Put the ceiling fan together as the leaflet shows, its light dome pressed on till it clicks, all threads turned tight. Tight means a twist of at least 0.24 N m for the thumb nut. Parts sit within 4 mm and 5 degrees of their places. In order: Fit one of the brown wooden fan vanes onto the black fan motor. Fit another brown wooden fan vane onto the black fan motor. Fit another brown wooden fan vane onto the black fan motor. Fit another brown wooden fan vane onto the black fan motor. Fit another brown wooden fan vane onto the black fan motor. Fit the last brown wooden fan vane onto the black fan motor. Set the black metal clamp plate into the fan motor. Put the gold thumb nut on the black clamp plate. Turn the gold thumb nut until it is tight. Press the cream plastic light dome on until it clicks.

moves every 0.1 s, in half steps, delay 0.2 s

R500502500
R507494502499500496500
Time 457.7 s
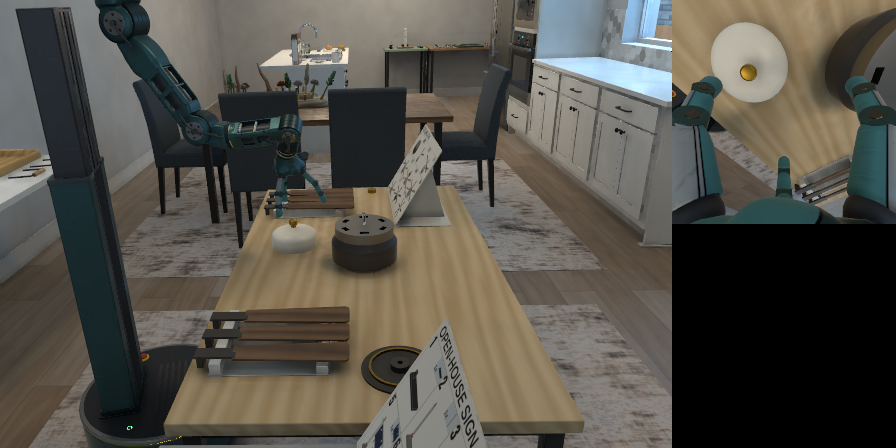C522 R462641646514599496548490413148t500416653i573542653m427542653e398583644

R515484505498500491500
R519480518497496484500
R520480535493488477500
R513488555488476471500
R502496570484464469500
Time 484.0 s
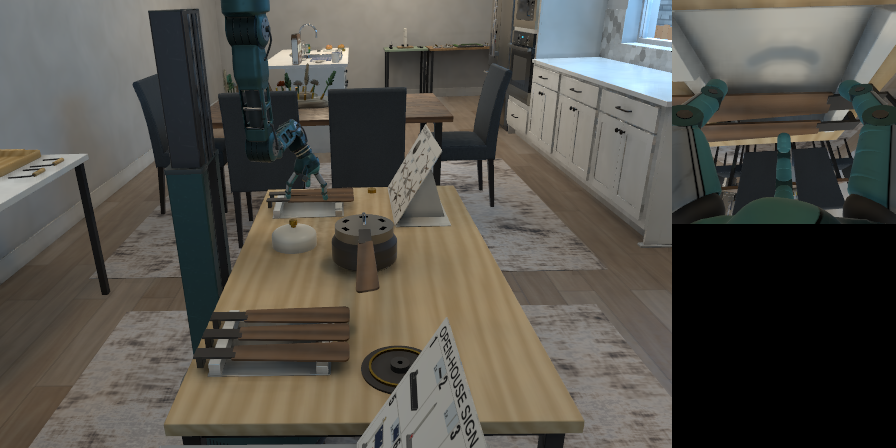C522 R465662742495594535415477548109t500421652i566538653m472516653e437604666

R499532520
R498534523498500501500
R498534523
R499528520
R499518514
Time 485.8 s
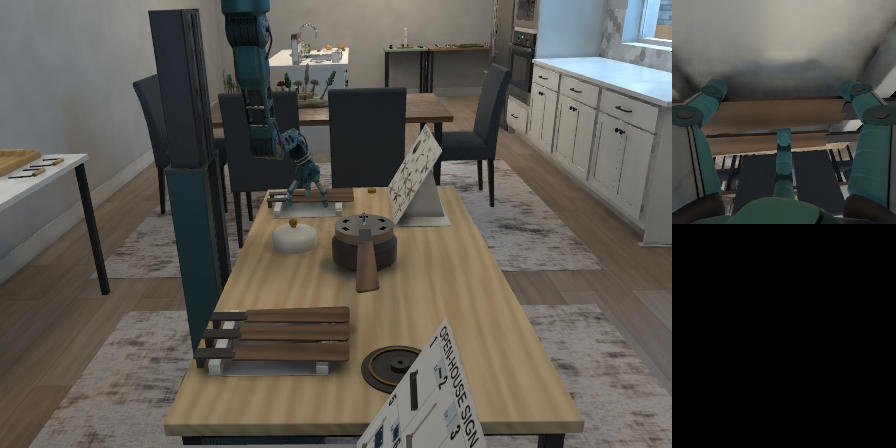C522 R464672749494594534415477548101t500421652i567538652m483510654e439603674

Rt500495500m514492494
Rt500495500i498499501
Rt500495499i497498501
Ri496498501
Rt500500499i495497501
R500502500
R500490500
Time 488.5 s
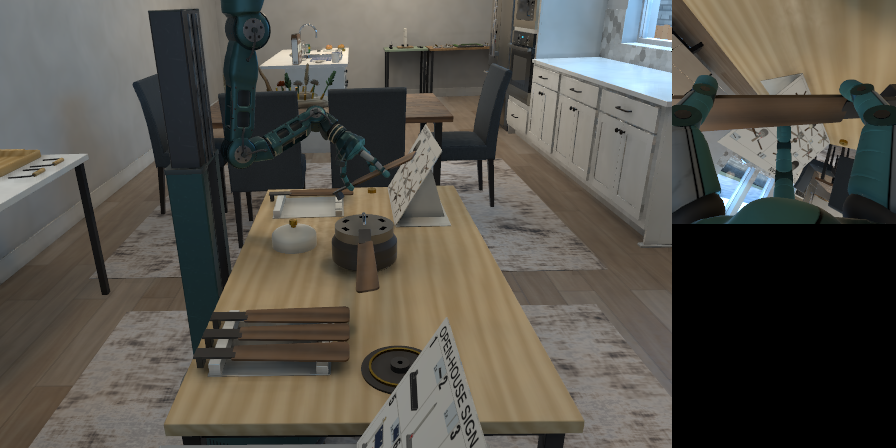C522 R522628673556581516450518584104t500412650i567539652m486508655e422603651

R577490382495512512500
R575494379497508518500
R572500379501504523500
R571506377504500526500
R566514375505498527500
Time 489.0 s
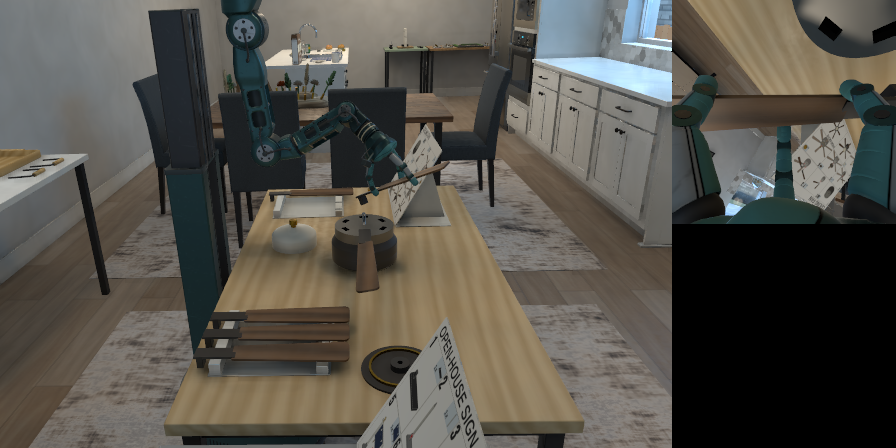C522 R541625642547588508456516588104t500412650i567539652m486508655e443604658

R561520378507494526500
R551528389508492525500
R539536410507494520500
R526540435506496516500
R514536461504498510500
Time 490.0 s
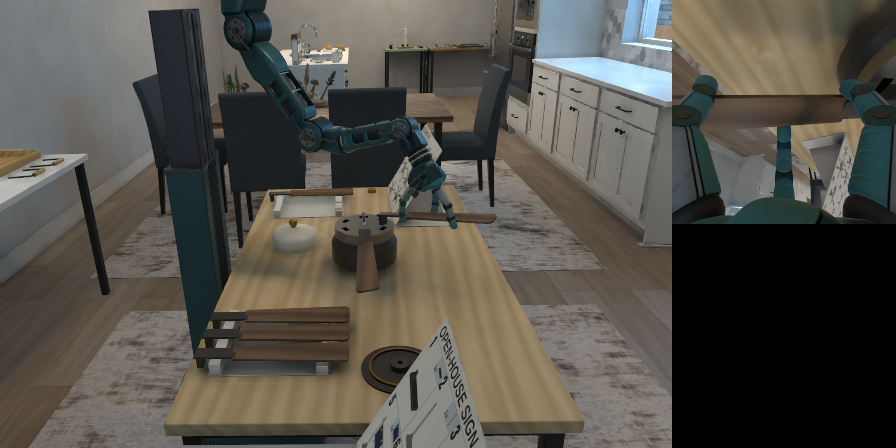C522 R558637603518597519449493586104t500412650i567539652m486508655e480588636

hold
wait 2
R498512501503500497500
R497520500
R499520498504502499500
R500512500
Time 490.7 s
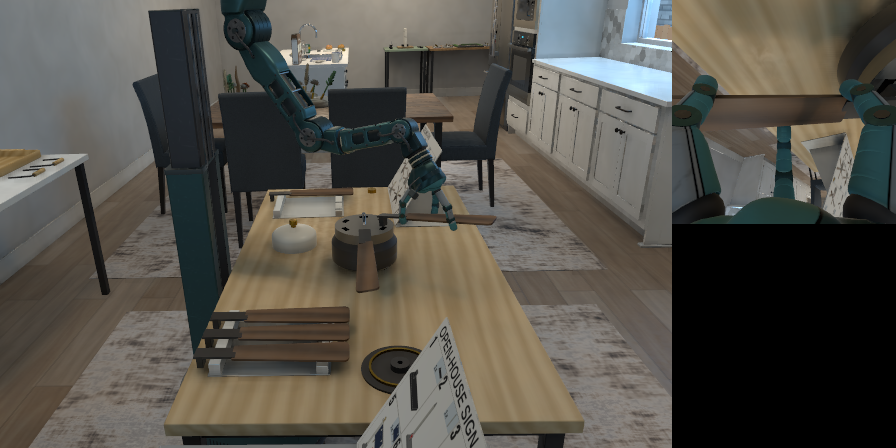C522 R558638604518596520449492586104t500412650i567539652m486508655e480588636

R501508502500500500500
R503508503
R503512500506500500500
R502516496513500499500
R501518492516500500500
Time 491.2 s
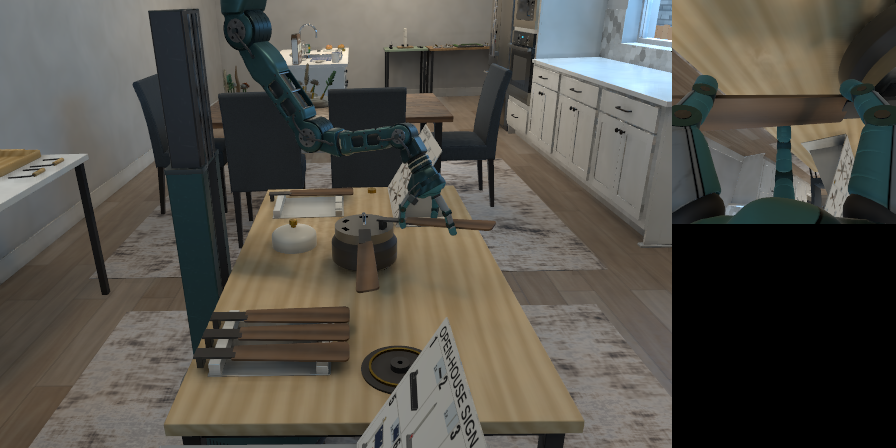C522 R558641604518596521449491586104t500412650i567539652m486508655e480589636

R501520492514500501500t500512503i498499501
R502512496508500501500t500516504i497498502
Rt500517504i496498502
Rt500513504i494497503
Rt500507503i494496502
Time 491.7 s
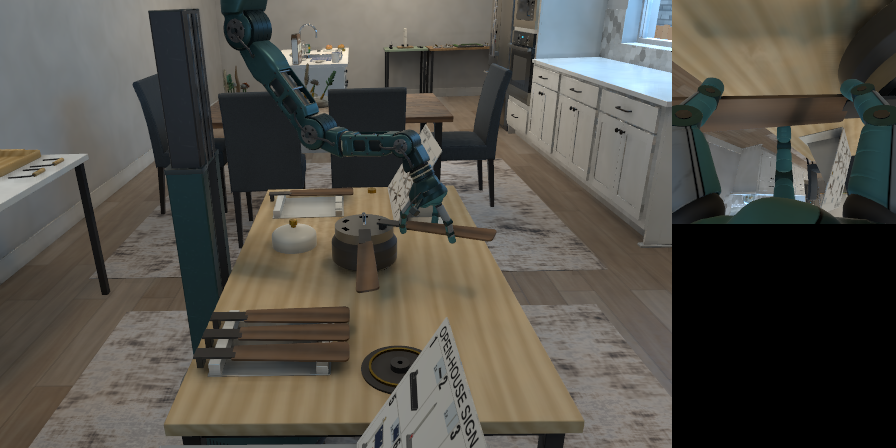C522 R559644602517593531449481584100t500420652i568539652m485509655e482586632

Rt500501502i493496501
hold
hold
R500508500t500497497i501500499
R500516497503500500500t500494495
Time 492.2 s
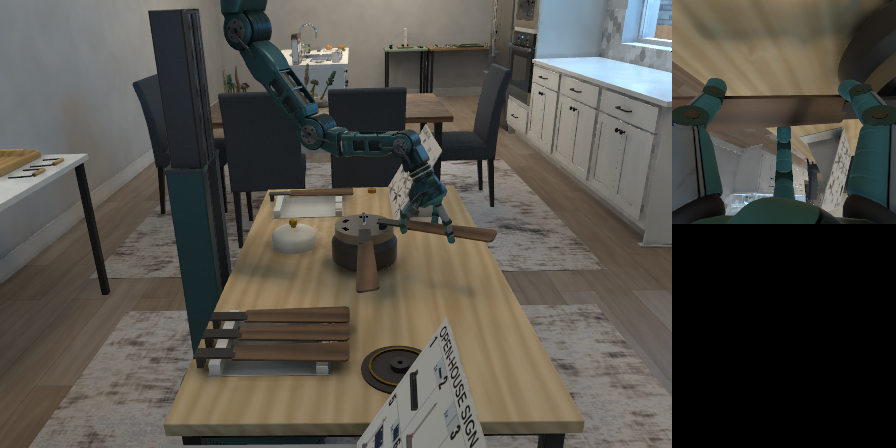C522 R558644602517594531449482584099t500420654i566538653m484509655e482586632

R499520496504500502500t500491494
R500520497t500492496i499499501
R500518500t500496500i498499502
R500516500500500503500t500505505i496498503
R500514500
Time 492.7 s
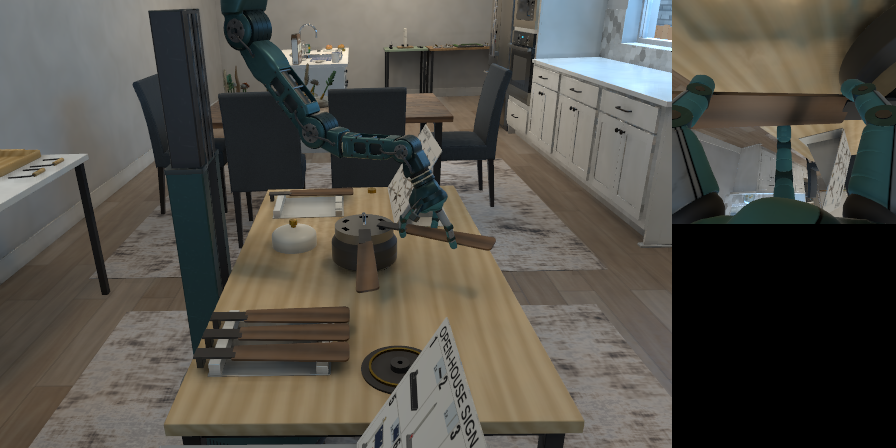C522 R559648602516593533449480583106t500410647i568539652m487508654e483584631

R500512500
hold
hold
hold
R497500503496500498500
R497496505492500497500
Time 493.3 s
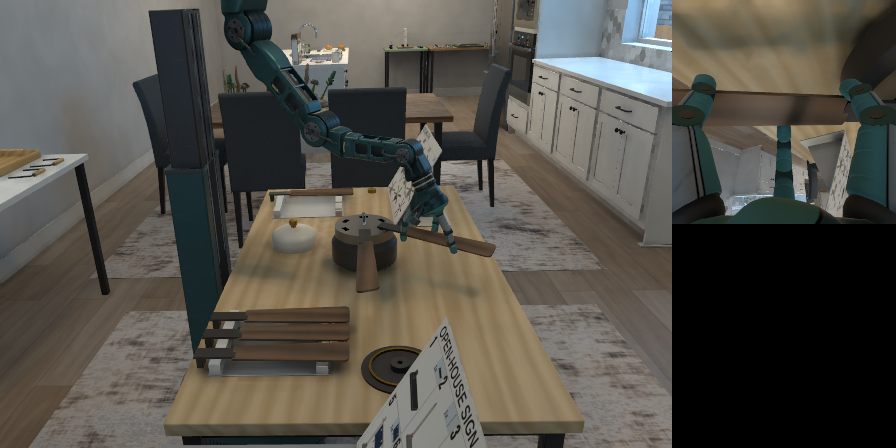C522 R559650602515593533449479584105t500410650i568539653m487508655e484583630

R497496505490498495500
R497500505492498497500
R497506503
R497510503
hold
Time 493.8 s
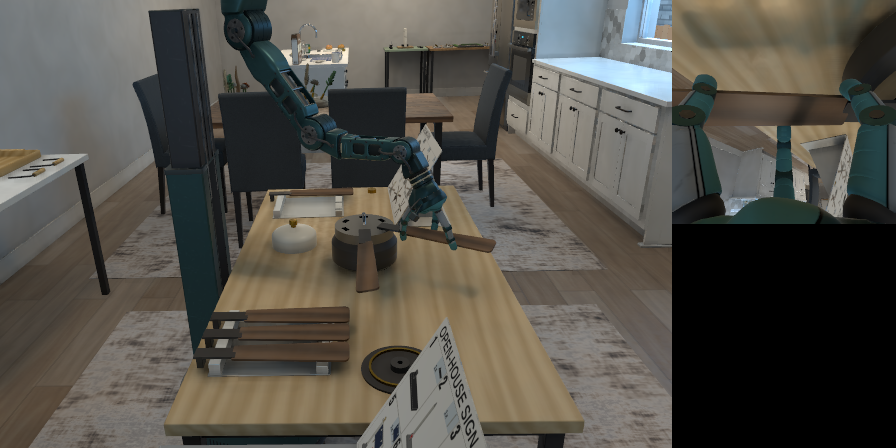C522 R559649602518595527449485585105t500411651i567539653m487508655e482586633

R498506501
hold
hold
hold
Rt500492497i508504498m492505499
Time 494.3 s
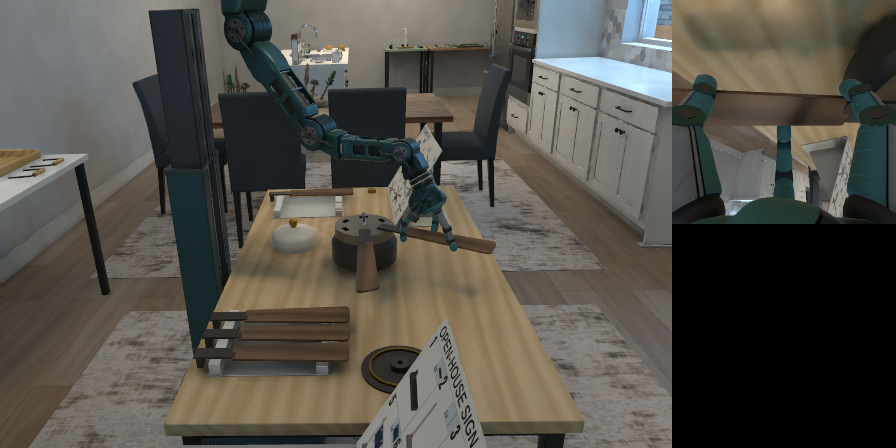C522 R559650603518595527449485585105t500411651i567539654m487508655e482586633

Rt500493497i509505497
Rt500492497i510506496m492505499
Rt500494497i507504497m490506499
Rt500501500i502501499m491505500
Rt500506502m494503500
Rt500508503
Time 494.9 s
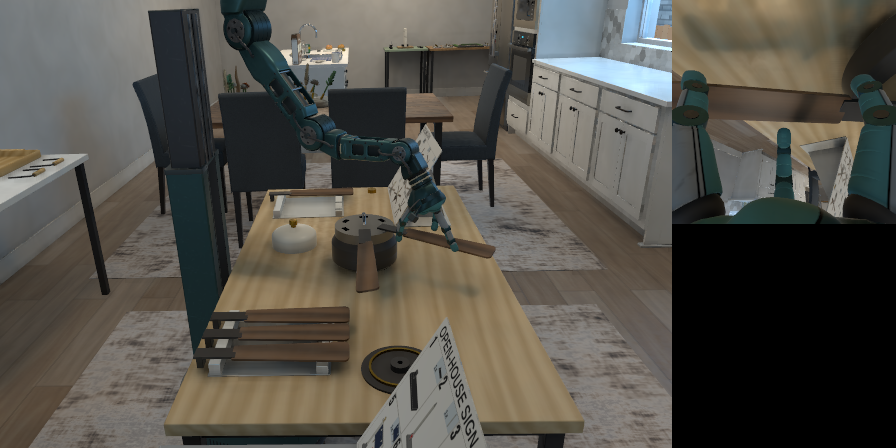C522 R558650603517595527449485585124t500402647i577544650m479512653e481587633

Rt500506502
Rt500505502
Rt500502502
Rt500506504
Rt500507504
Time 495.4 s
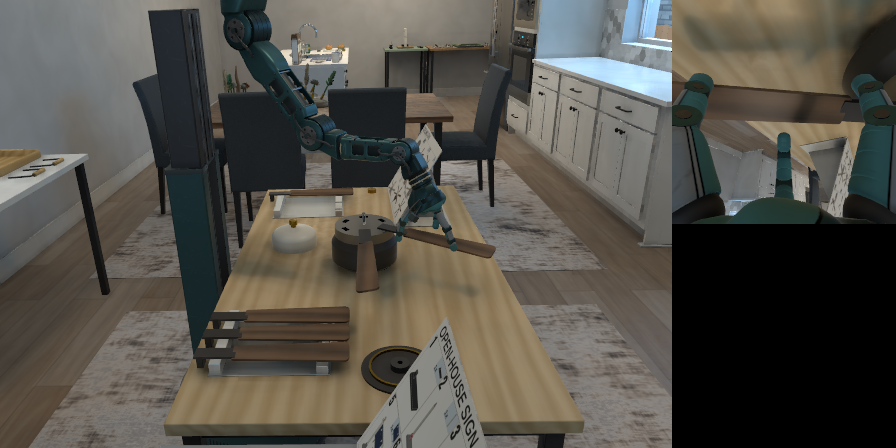C522 R558650602518595527449486585125t500409649i577545650m472516653e481587633

Rt500503502
Rt500498499
R500504503t500493496
R496492495t500489494
R492476488t500489493
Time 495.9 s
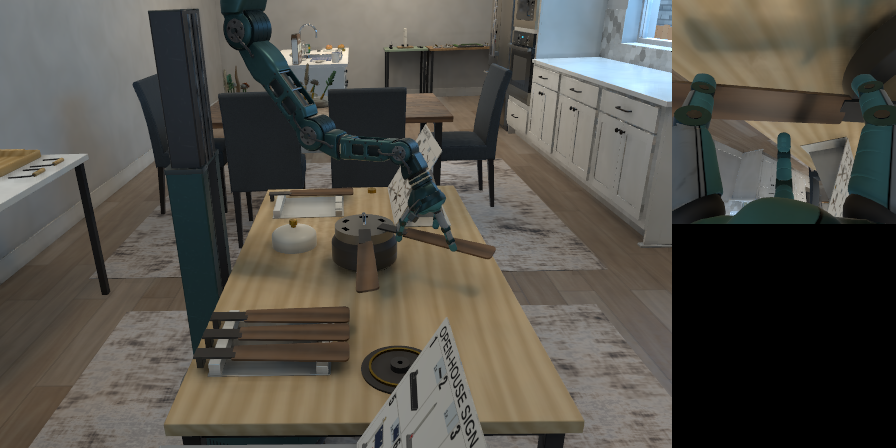C522 R558650602518595527449486585125t500409651i577545650m472516653e481587633

R485456495495498494500t500500499
R476440513487496488500t500508503
R468440552480492480500t500511505
R466450591475488474500
R462466621475486471500t500504502m500500499
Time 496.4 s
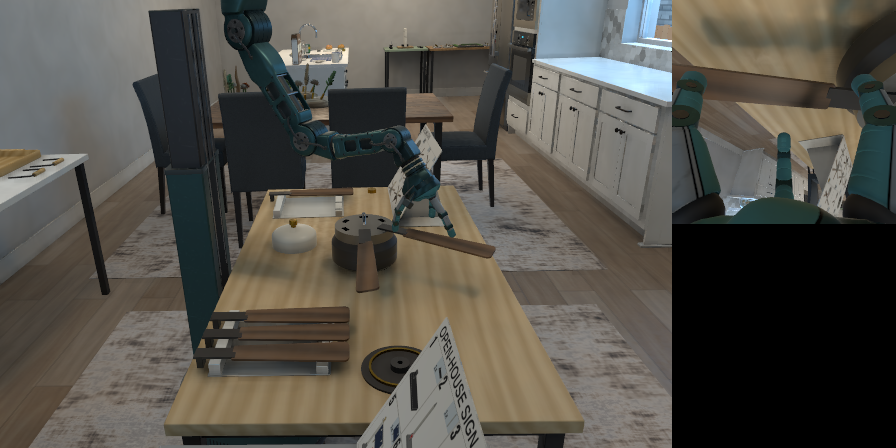C522 R555639603523595521447494584128t500405648i577545650m472516653e476591636

R460478633477486470500
R458486635479482470500
R454492633482478473500
R453496634487474476500
R451502633490472479500t500499500
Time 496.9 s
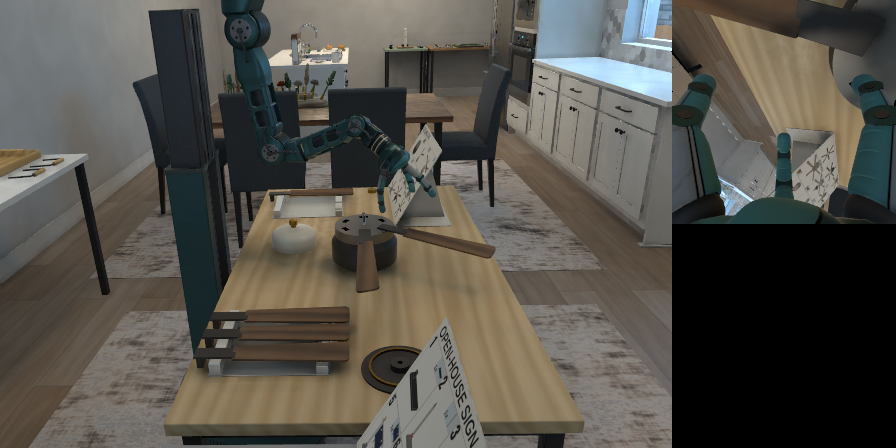C522 R546632631543590506439524576124t500411650i577545650m472516652e449603655

R450506631493470482500
R447508631494466487500
R445512628496464493500
R442516628498464494500
R439518625499462498500
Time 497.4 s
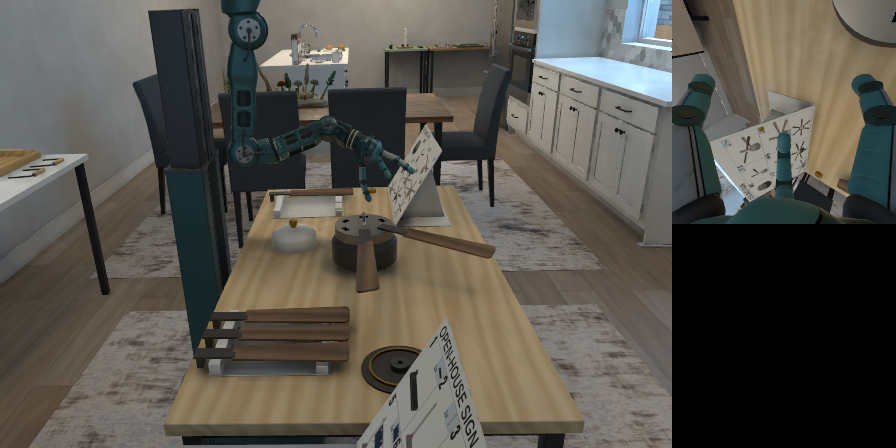C522 R532631669557582511427544553125t500410650i577545650m472516652e425604656

R435520623498460501500
R432524620498460504500
R430528620498462507500
R427530617495462510500
R424532614492462512500
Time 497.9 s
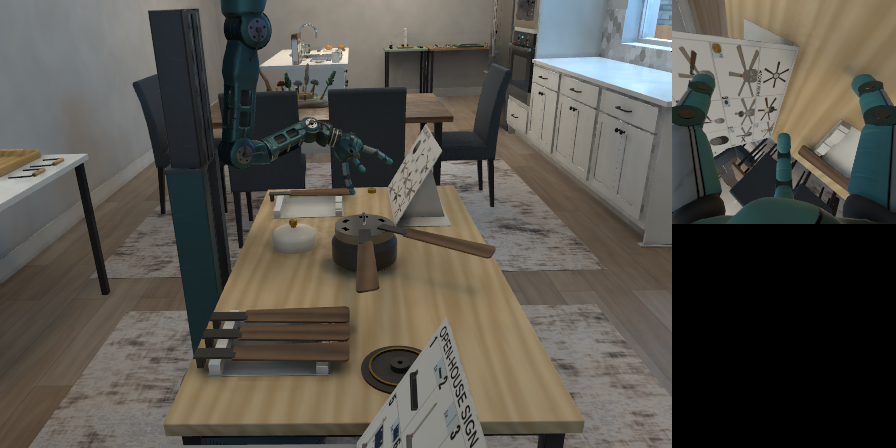C522 R516635701551582527414545524125t500410650i577545650m472516652e422602647

R423536612488462516500
R421538614485464519500
R421538614482464519500
R420540612479464521500
R419542608474466522500
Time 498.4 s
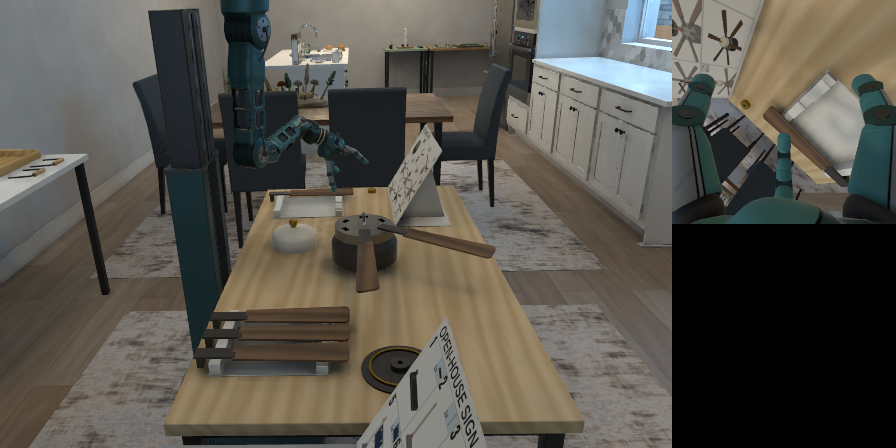C522 R495643731531590531407535491125t500410650i577545650m472516652e432604650

R418540606470466523500
R419540602469468525500
R424538593469470525500
R438540572475476520500
R456540549481482514500
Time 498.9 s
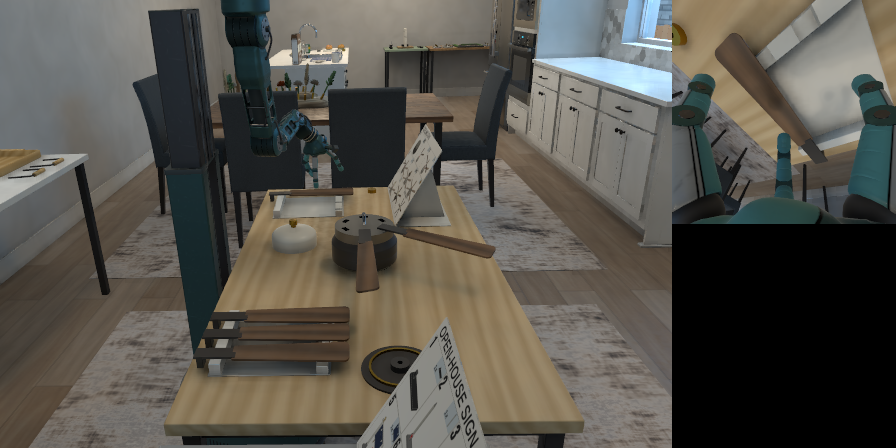C522 R474654758505599512410510458125t500410650i577545650m472516652e440602676

R473534527489490509500
R486522512495496504500
R495512504498498501500
hold
hold
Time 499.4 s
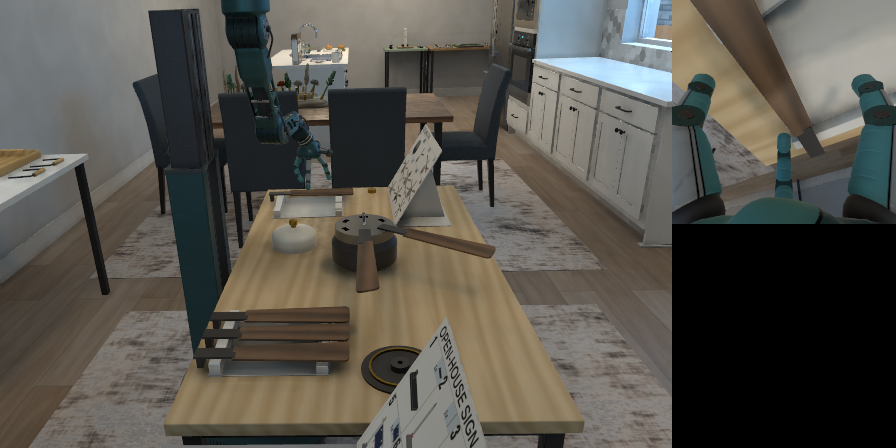C522 R465661767495600499415495447125t500410650i577545650m472516652e442596693

hold
Rt500514503i493496502m485509501
Rt500514502i485491505m481511502
Ri480488506m480511501
Ri480488505m480511499
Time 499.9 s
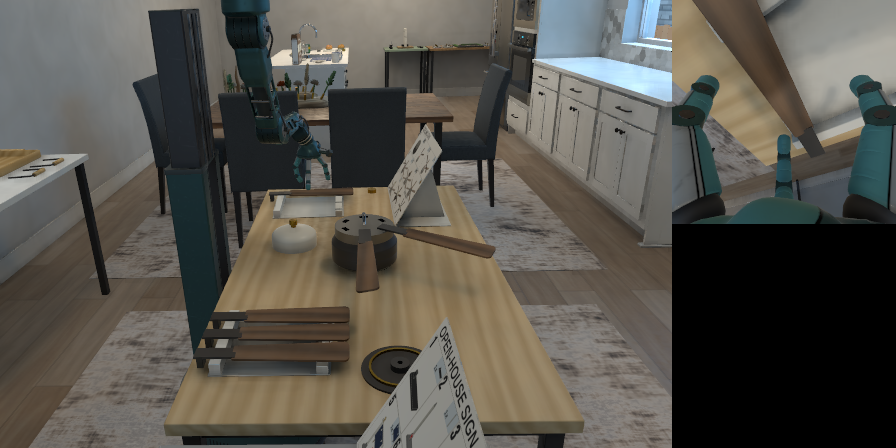C522 R465661767495600499415495447122t500418652i573542651m465520653e442596694

Ri480488503m483510498
Ri480488501m487508499
Ri484491499m491505499
Ri488493498m494503500
Ri491495497
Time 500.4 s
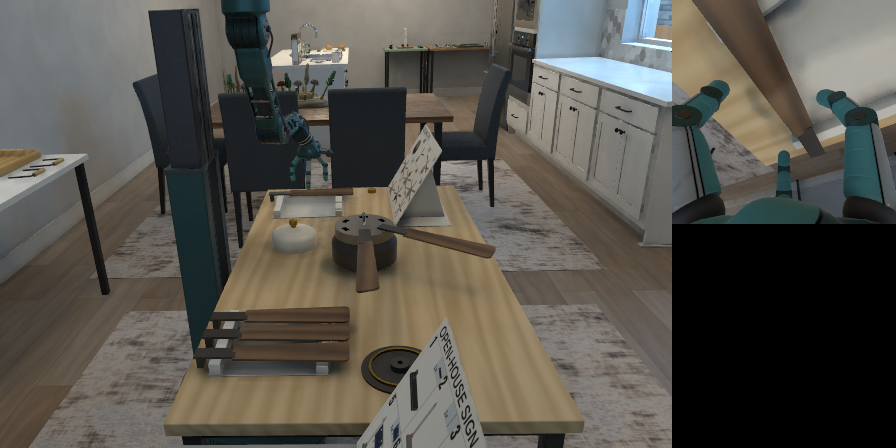C522 R465661767495600499415495447116t500424652i545526657m439535653e442596694

Ri493496497
Rt500499500i495497497
hold
R500504500
R500514497
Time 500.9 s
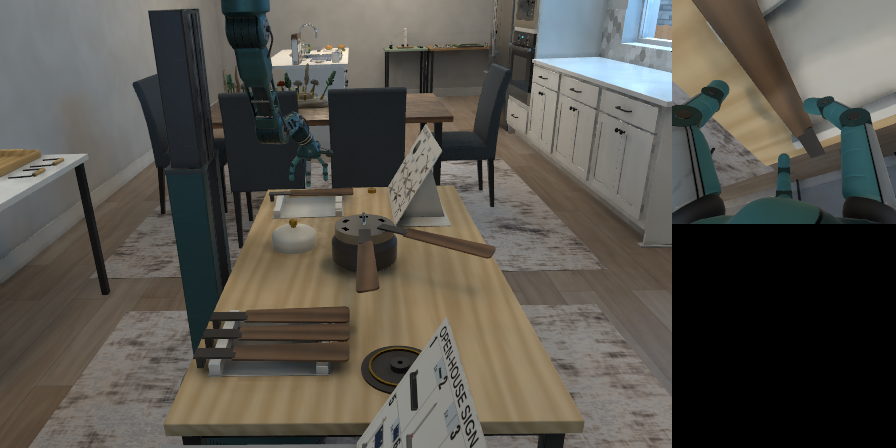C522 R465661767495600499415495447108t500423652i530517653m434538653e442596694

R500526494t500499500
R499536493
R499540493
R499540490
R499534490
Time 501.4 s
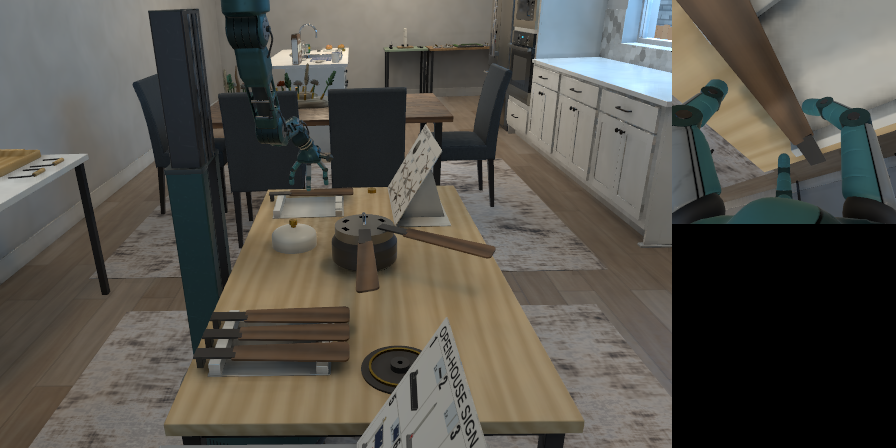C522 R465667766495600499415495447109t500422652i529517652m434538653e442596693

R499524493
R500512497
R500506500
hold
hold
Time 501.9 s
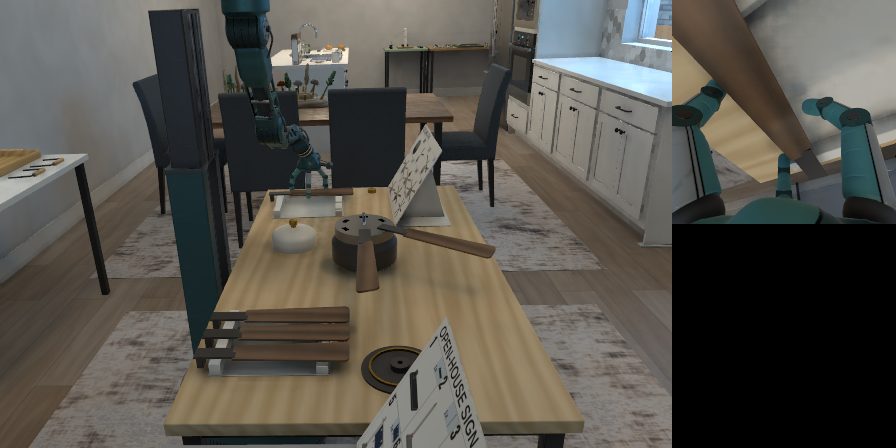C522 R464673764495600499415495447109t500422652i529517652m434538653e442596693

hold
hold
hold
R500504500
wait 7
Ri492495502
hold
Ri491495502
Ri488493499
Ri487493497
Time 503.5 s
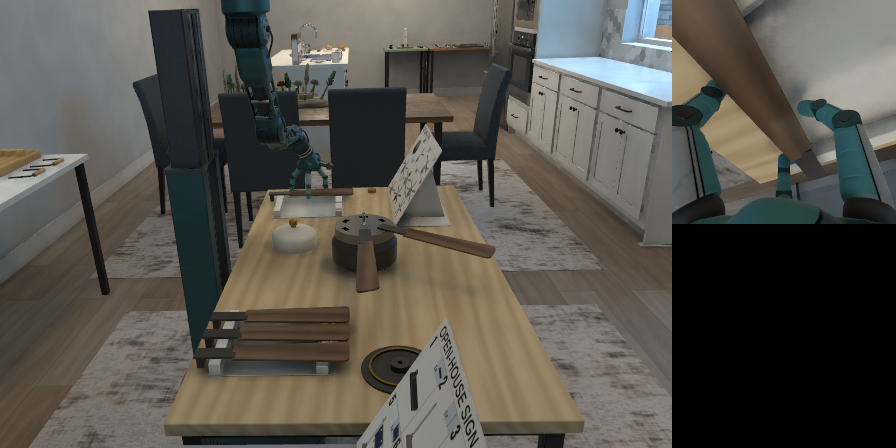C522 R464673764495600499415495447104t500422652i523513654m434538653e442596693

Ri486492496
Rt500496500i485491493
Ri485491493m501499500
Rt500497501m502499500
Rt500497501m504498500
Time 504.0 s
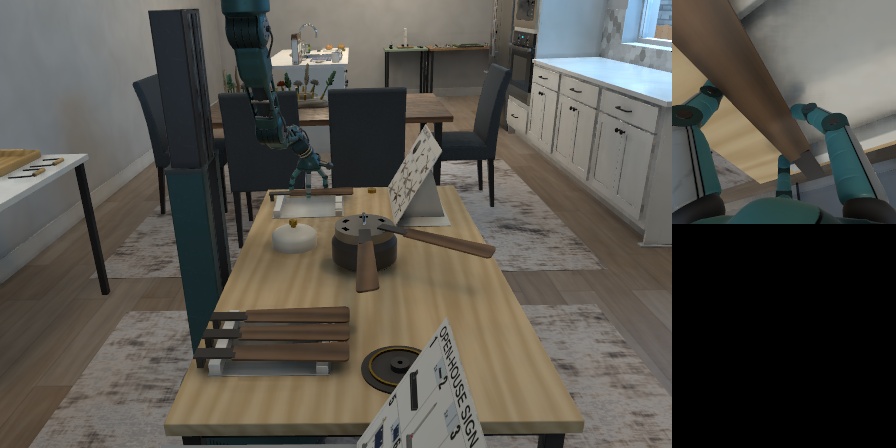C522 R464673764495600499415495447101t500418652i515509655m432539652e442596693

Rt500497500m505497500
Rm506497501
R500500500
R500488500
R500472500501502502500
R506450495504506499500
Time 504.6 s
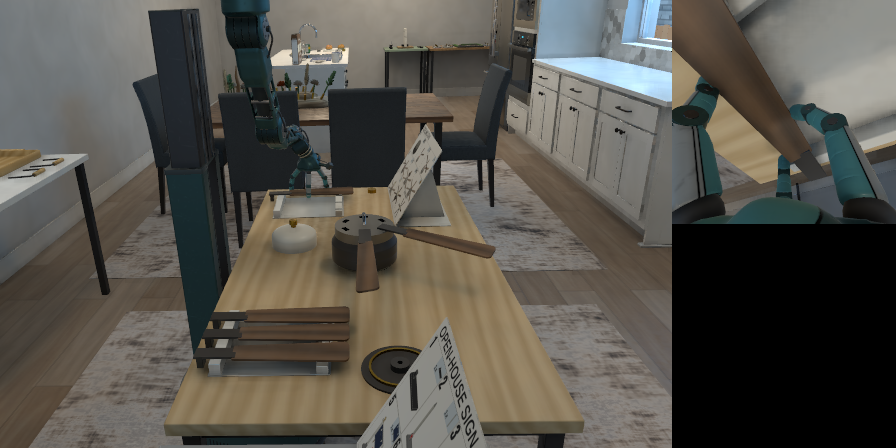C522 R464673764495600499415495447104t500413652i514508654m433539651e441597693

R513432481509512498500
R524424461516524494500
R534428438525536492500
R542434418530544489500
R548440403533552487500
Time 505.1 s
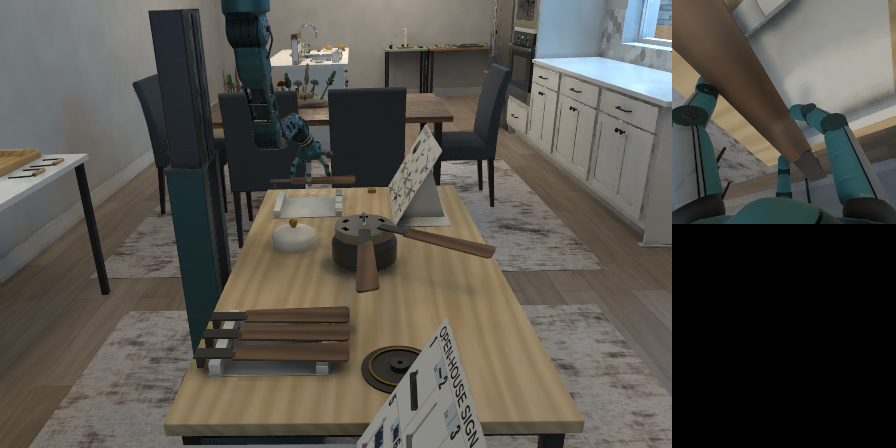C522 R467658760497600506411500455104t500413652i514508654m433539651e440600684

R551446391533556487500
R554448386532558485500
R553452385529560488500
R553454382525560489500
R554458379519562491500
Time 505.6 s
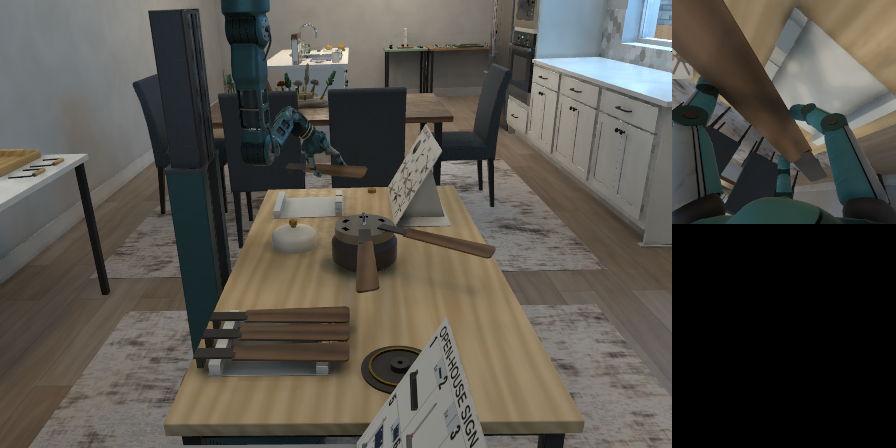C522 R480642736517593532402518502104t500413652i514508654m433539651e435604655

R552460377516562494500
R548464376511564498500
R545468373506566500500
R540474372501568504500
R537480369499568508500
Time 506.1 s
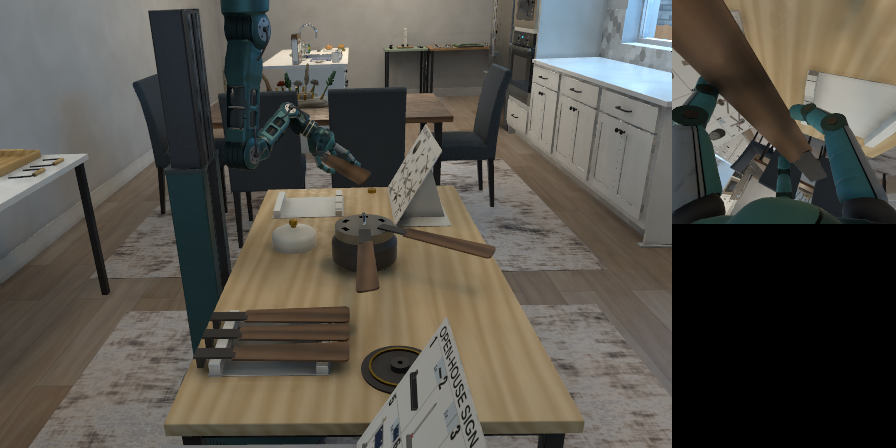C522 R493630704541585532419518556104t500413652i514508654m433539651e426602639

R527486367496566514500
R518490365495562518500
R503496364496556520500
R492504363497552521500
R475510365498546523500
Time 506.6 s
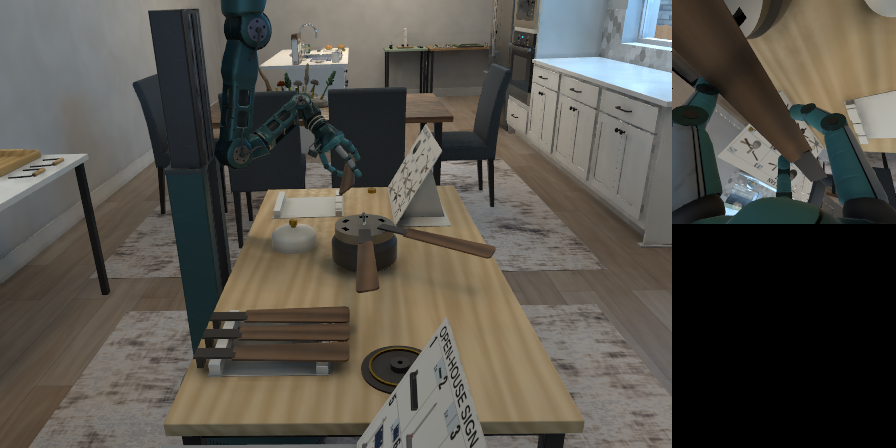C522 R501624669544590506462512592104t500413652i514508654m433539651e420602647

R461514367500540524500
R448516373501538523500
R437520377503540524500
R430522386505544527500
R426524394509546529500
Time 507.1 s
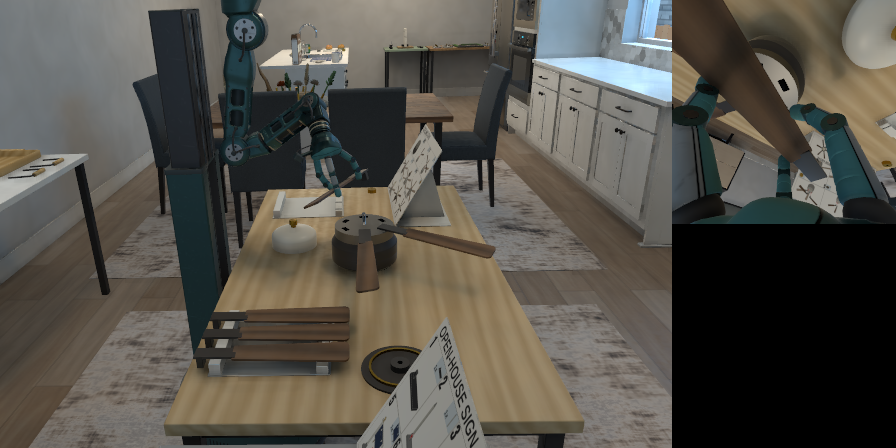C522 R492626634524597493499507600104t500413652i514508654m433539651e420603659

R431524409512546529500
R439524424514544528500
R453528446511538525500
R464532465509530519500
R477528480506520513500
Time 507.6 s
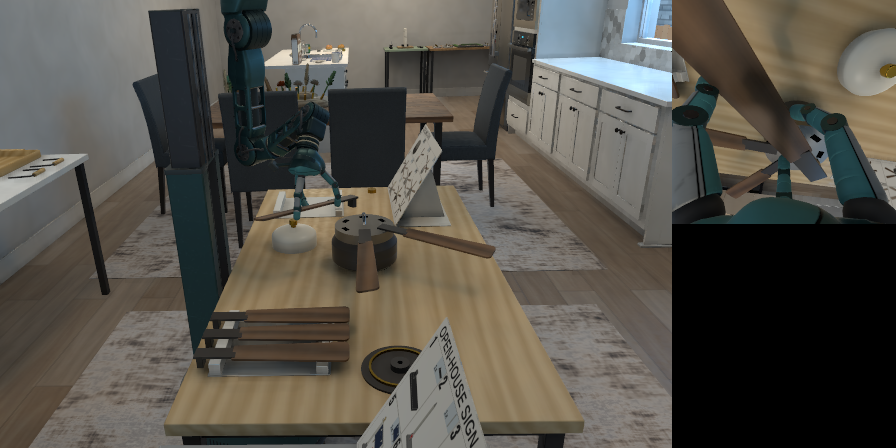C522 R474632610499600499537501593104t500413652i514508654m433539651e432604660

R488520489504510507500
R495512494503504503500
R497508497500502500500
hold
R500502500498500501500
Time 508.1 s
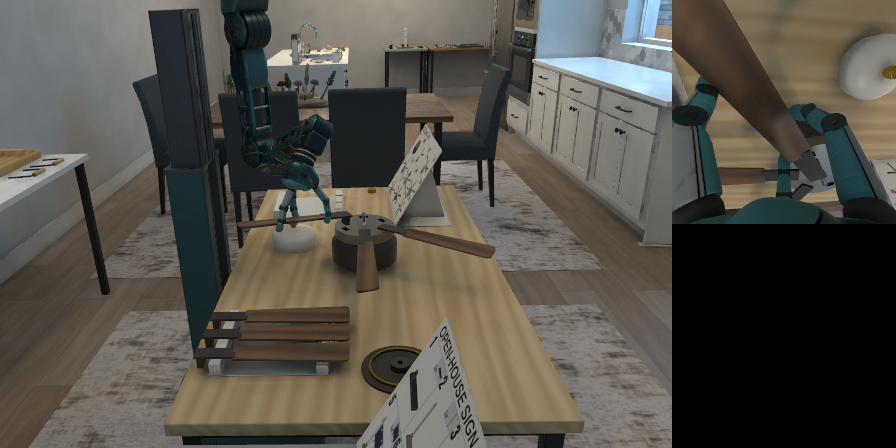C522 R468637605489599507552500586104t500413652i514508654m433539651e437604657

hold
hold
hold
R500514497501500502500
R500522494504500502500
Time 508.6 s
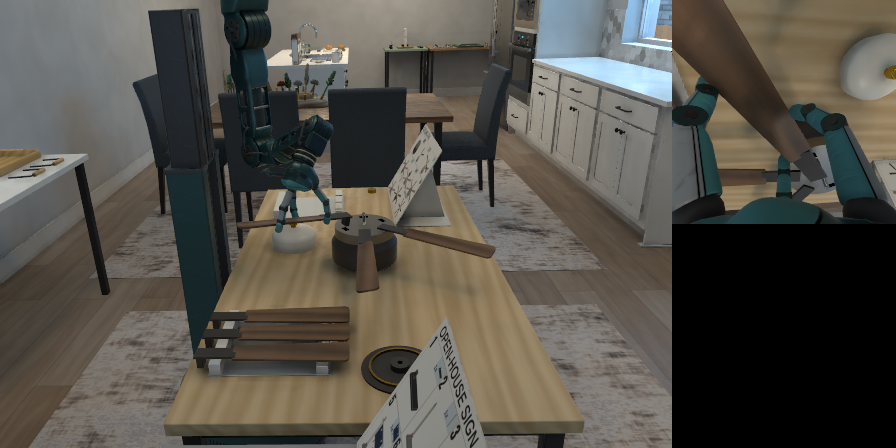C522 R467637604489599506552501585104t500413652i514508654m433539651e437604657

R500520494
R500512497501500502500
R502508499
R502508499
R499514498495500494500
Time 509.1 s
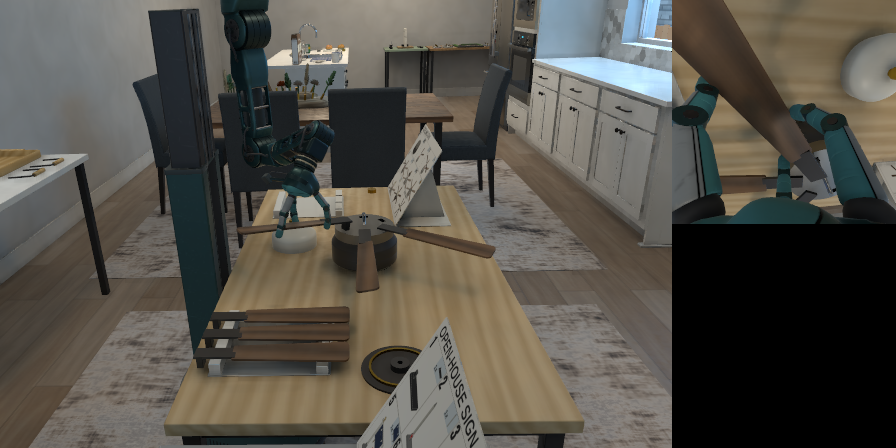C522 R467641604488599508552499585104t500413652i514508654m433539651e437604656

R493518501494500490500
R491520502492500485500t500510500m500500501
R494520502494500487500t500508499
R496514501496502493500t500508498m500500502
R499506498497502497500t500510500
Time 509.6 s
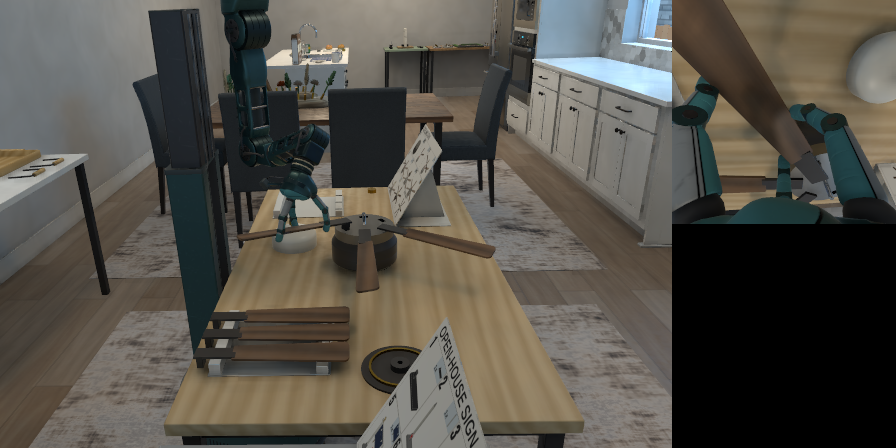C522 R467644604494600505551499586103t500414652i514508654m433538652e433604660

Rt500508503m503498502
Rt500511507m504498502
R502502499
R500508500499502498500
R499516498
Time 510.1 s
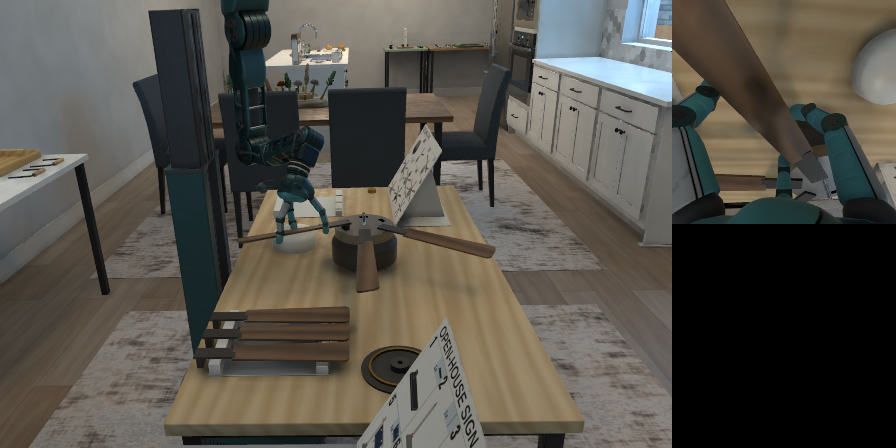C522 R466646604497600503551498586100t500418651i515509655m433539654e431604662

R499520498500502497500
R499520498
R499518498
R502516499499502498500
R502514499
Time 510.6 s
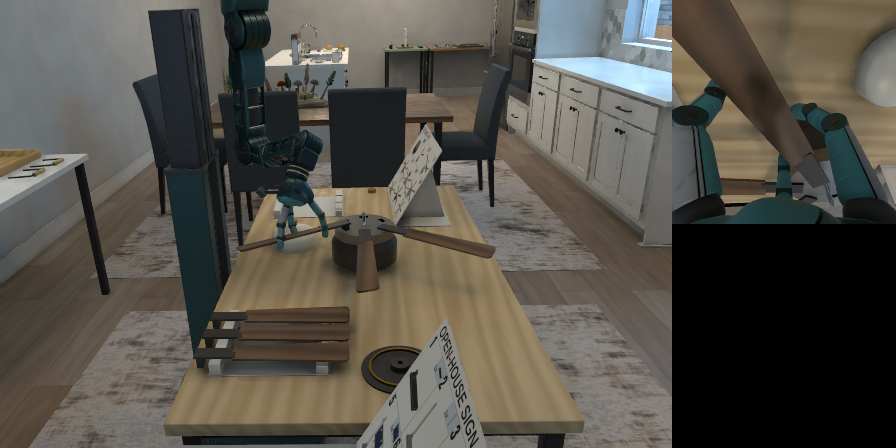C522 R466649604499600503551498586098t500421654i516509655m435538655e430604663

R500510500t500497498m498501498
R502506499t500492496
Rt500489494
Rt500489495
Rt500494498
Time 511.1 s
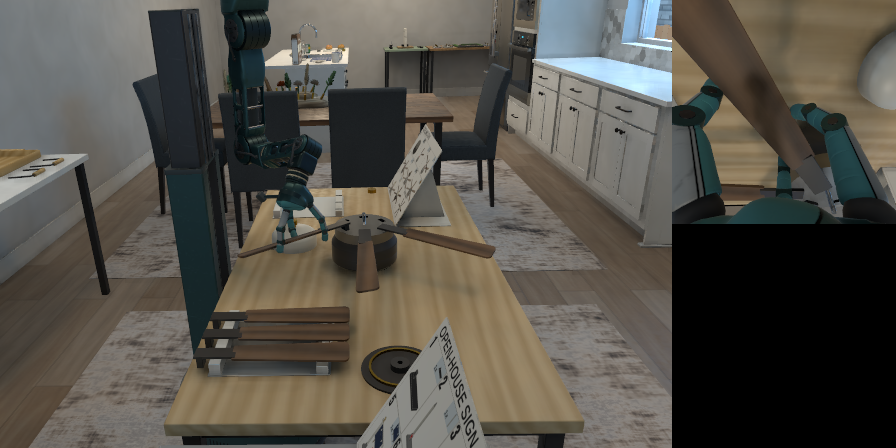C522 R466651604500600503551498586100t500417652i515508655m434538654e430604664

Rt500502503m500500499
R500502497502502499500t500512507m504498499
Rt500520509
R503500497t500526509m506497500
Rt500526506m508495501
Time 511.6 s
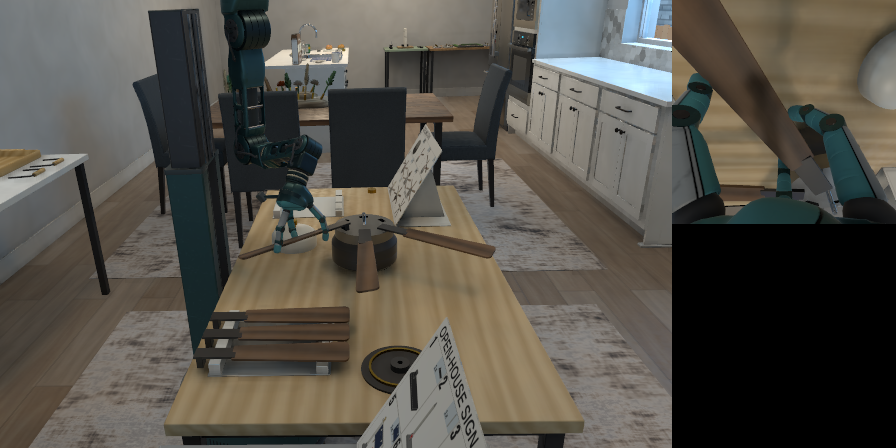C522 R466652604500600503551497586105t500409649i512507654m434538652e430604664

Rt500519502m508495501
Rt500506497m506496502
R500502500
hold
hold
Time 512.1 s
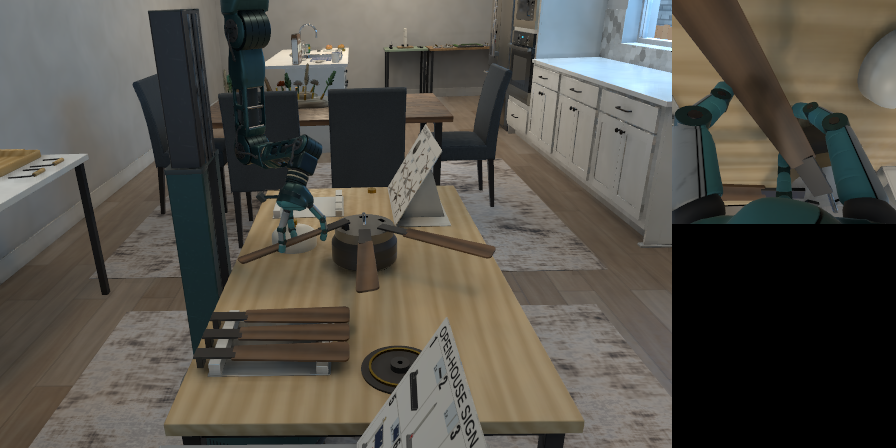C522 R466651604500600503551497586091t500428654i517510656m440535652e430604664

hold
R502496499495500504500
R504490499491498508500
R506486498491498511500
R506484500491500514500
